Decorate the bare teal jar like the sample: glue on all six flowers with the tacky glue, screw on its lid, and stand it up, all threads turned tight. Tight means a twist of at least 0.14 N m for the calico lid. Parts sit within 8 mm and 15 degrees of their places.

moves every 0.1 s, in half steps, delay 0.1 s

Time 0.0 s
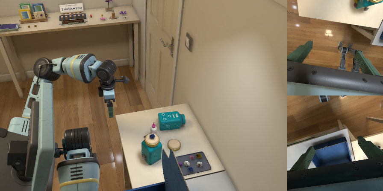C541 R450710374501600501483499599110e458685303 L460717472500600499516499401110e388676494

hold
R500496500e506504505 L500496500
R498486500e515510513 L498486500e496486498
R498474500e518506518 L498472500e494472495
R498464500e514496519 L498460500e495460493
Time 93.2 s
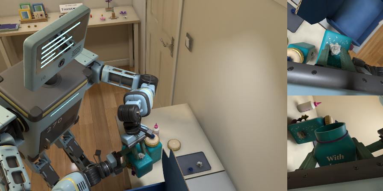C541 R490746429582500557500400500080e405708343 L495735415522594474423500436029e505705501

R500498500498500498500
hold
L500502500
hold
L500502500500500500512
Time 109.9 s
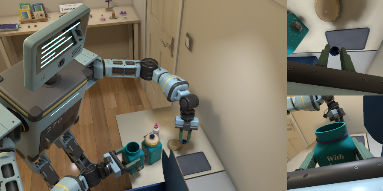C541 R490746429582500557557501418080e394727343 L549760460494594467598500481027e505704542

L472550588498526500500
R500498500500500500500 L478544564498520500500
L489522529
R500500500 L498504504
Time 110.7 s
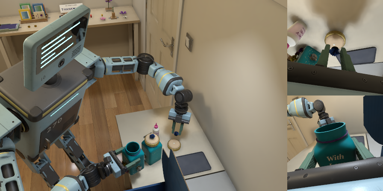C541 R490745429582500557557500418080e394726343 L543769476488594468594500466027e500706553

L491530465
L491534467
L496528480
L499524492
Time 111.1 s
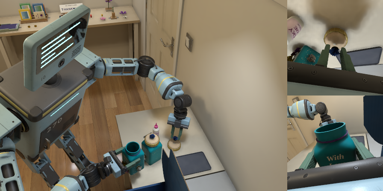C541 R490746429582500557557500418080e395726343 L542775470488594468594500466027e502710548

L498522500
L500512500
hold
hold
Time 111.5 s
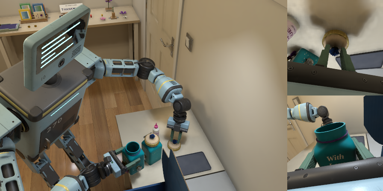C541 R490745429582500557557500418080e394726343 L542778469488594468594500466027e502711548

hold
L500502502
hold
L500502500
hold
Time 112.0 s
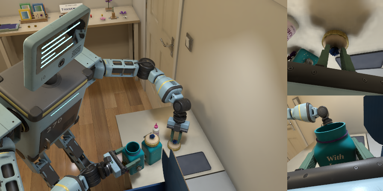C541 R490745429582500557557500418080e394726343 L542779469488594468594500466027e502711548

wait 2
L500500500500500500540
L500500500500500500540
L500500500500500500540
L500500500500500500540
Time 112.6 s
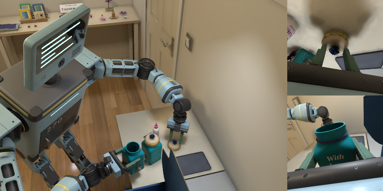C541 R490745429582500557557500418080e394726343 L542779469488594468594500466064e502711547

L500500500500500500530
hold
hold
hold
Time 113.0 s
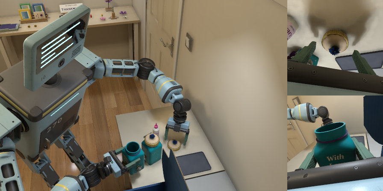C541 R490745429582500557557500418080e394726343 L542779469488594468594500466094e502711547

L498502500508500499500e505490490
L498506500521500494500
L498508498531500489500
L498508498533500489500
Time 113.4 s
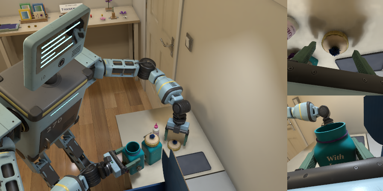C541 R490745429582500557557500418080e394726343 L541780469494599484594500466094e503709543

L500508498531500489500
L500512500527500490500
L498518500517500493500
L500528502
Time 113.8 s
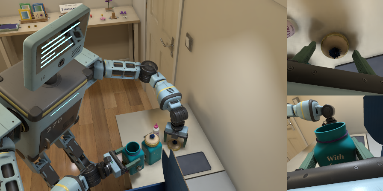C541 R490745429582500557557500418080e394726343 L541783469500600500594500466094e505709536

L500526502502500500500
hold
hold
hold
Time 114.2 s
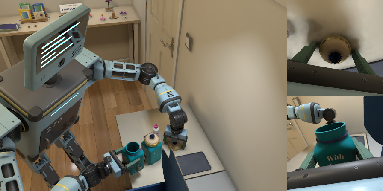C541 R490745429582500557557500418080e394726343 L541786469500600501594500466094e505710534

L500486500
L502474500
L502470498
L500472498e502482504
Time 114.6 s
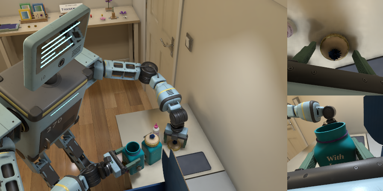C541 R490745429582500557557500418080e394726343 L542781469500600500594500466094e505709535

L500484500
L500494500
hold
hold
L500500500500500500460
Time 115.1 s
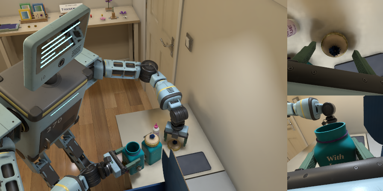C541 R490745429582500557557500418080e394726343 L542780469500600500594500466094e505707535

L500500500500500500460
L500500500500500500460
L500500500500500500460
L500500500500500500463
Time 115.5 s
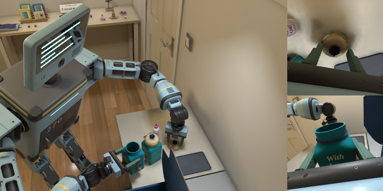C541 R490745429582500557557500418080e394726343 L542780469500600500594500466040e505707535

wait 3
L500502500
L500504500
hold
hold
L500506500500500500540
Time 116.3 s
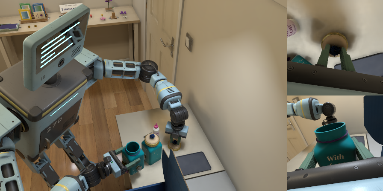C541 R490745429582500557557500418080e394726343 L542780469500600500594500466027e505707535

L500506500500500500540
L500502500500500500540
L500498500500500500540
L500498502500500500530
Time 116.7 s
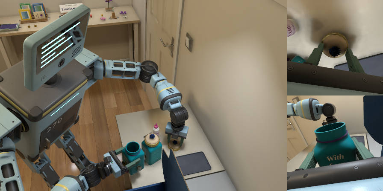C541 R490745429582500557557500418080e394726343 L542780469500600501594500466079e505707535

hold
L500500500
hold
L500506500
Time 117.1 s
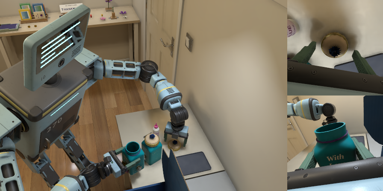C541 R490745429582500557557500418080e394726343 L542780469500600500594500466094e505707535

L500518502
L498528504
L498528504
L500520502
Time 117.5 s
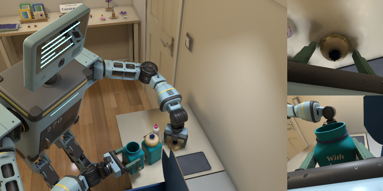C541 R490745429582500557557500418080e394726343 L541786469500600501594500466094e505710535

L500510502
hold
L500500500
hold
L500500500500500500475
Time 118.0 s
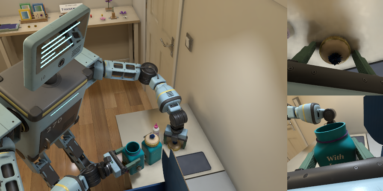C541 R490745429582500557557500418080e394726343 L542787469500600500594500466094e505710535

hold
hold
hold
hold
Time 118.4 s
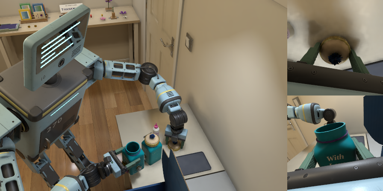C541 R490745429582500557557500418080e394726343 L542787469500600500594500466072e505710535

hold
R489482515500498500500
R468456541500496498500
R456442562500494500500
R454440568500492500500
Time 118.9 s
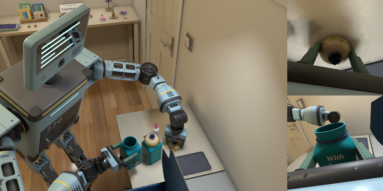C541 R485738437581500559559500419080e398720342 L542787469500600500594500466072e505710535

R454440570500492500500 L500484500
R455444574500492500500 L500458498
R457446580500490498500e558458529 L503430494500502500500
R458454583502488498500e561464538 L505412490500504500500
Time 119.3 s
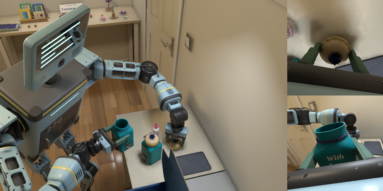C541 R475726453577500564564500423080e409710346 L542778469500600501594500465072e505707536

R466466589502486500500e564478548 L505402488500506500500e506454501
R475484596500486500500 L497400490500506502500e504452502
R492508592500484498500 L488400495500506502500
R511540583500484500500 L476402498500508500500
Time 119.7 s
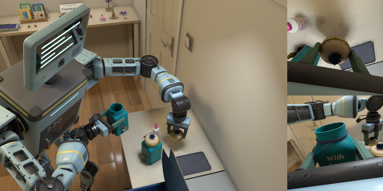C541 R470724476568500573573500432080e423708359 L541754467500600500592500460072e506697537

R524564564500486500500 L460410502500508500500
R534578547500488500500 L445418509500508500500
R539586534500488500500 L430432516500510502500
R544588524500490500500 L420446519500510502500e489474537
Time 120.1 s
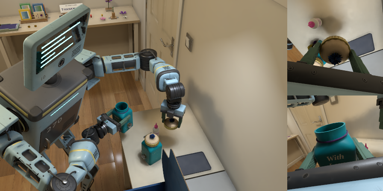C541 R477738485562499578578500438080e425724369 L530738470500600500589500455072e505691543

R545588518500492500500 L413462524500508500500e486480541
R543586512500494500500 L409476528500508500500e484488543
R534572507500496500500 L409488530500508502500
R518542500 L407498532500508502500
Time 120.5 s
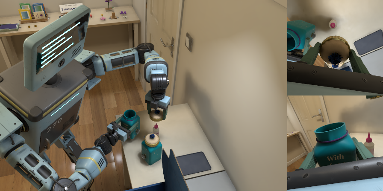C541 R486757489558499582582500442080e417744377 L508732477501600500586499449072e501687553

L405508534500508502500
L406516536500508502500
L417526535502508502500
L433530530502506502500
